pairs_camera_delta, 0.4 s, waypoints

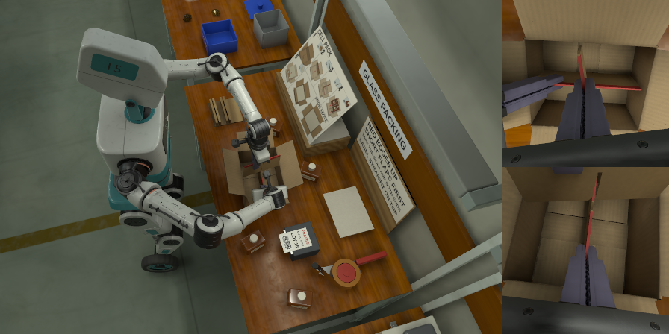R 52 88 1701, -14 -10 99, 98 -13 12, 2. L 18 -7 1637, -4 48 88, -37 -82 43, 2. Base. Camera 2454, 5 -47 -88

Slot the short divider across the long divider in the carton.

R: position x=+0 y=+0 z=+1 rotation rx=+0.3 ry=+0.0 rz=-0.2 grip=-2 | L: position x=-3 y=+13 z=+36 rotation rx=-0.5 ry=+5.6 rz=+10.6 grip=-2 | base forward=+0 left=+0 turn_left=+0.0
